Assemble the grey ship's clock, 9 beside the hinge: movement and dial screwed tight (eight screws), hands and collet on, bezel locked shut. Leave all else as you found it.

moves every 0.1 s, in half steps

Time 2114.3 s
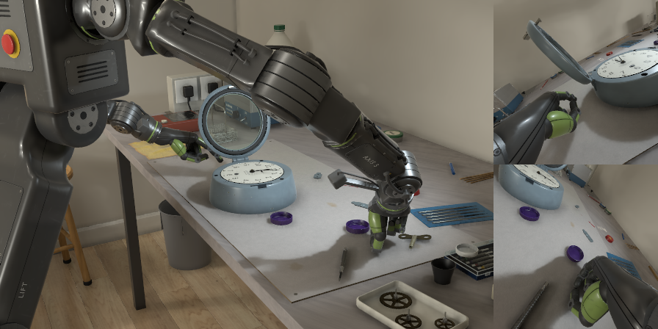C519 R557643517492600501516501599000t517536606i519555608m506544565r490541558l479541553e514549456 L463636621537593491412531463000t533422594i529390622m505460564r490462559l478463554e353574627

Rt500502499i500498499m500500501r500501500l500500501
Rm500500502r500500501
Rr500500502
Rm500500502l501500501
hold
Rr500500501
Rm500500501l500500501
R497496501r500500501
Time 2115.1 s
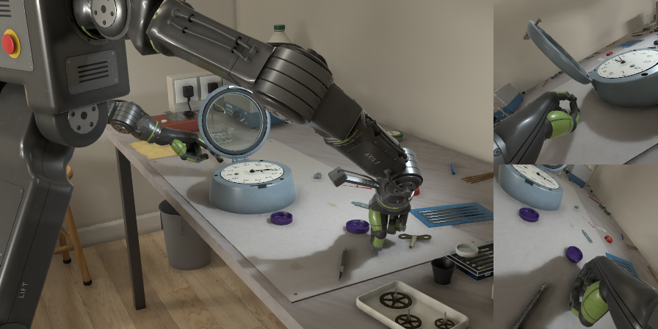C519 R558642517492600501516501599000t517536606i519555608m507544568r490541560l479541555e514548456 L463636621537593491412531463000t533422594i529390622m505460564r490462559l478463554e353574627

R497494501
Rm500500501
R498494499
hold
hold
hold
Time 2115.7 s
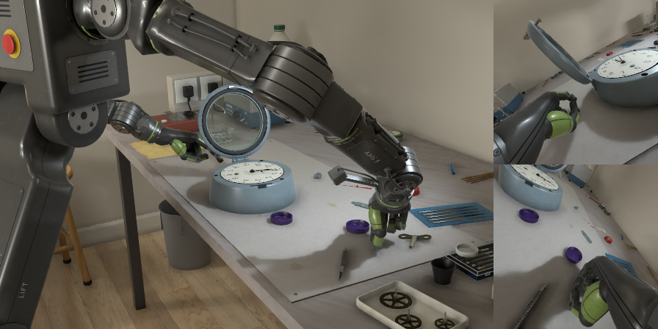C519 R558641517492600501516501599000t517536606i519555608m507544569r490541561l478541555e514548456 L463636621537593491412531463000t533422594i529390622m505460564r490462559l478463554e353574627

R493476503503500499500
R489456509
R472454532
R453464553
R443470563
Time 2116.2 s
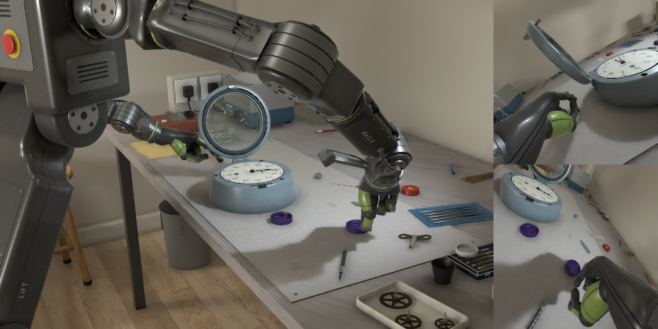C519 R552633524492600502516500599000t517536606i519555608m507544569r490541561l478541555e516539454 L463636621537593491412531463000t533422594i529390622m505460564r490462559l478463554e353574627

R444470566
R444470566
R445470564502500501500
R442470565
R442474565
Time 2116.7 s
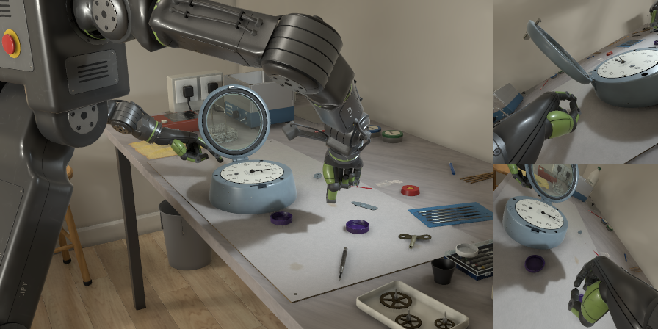C519 R537626541492600502516499599000t517536606i519554608m507544569r490541561l478541555e517538456 L463636621537593491412531463000t533422594i529390622m505460564r490462559l478463554e353574627

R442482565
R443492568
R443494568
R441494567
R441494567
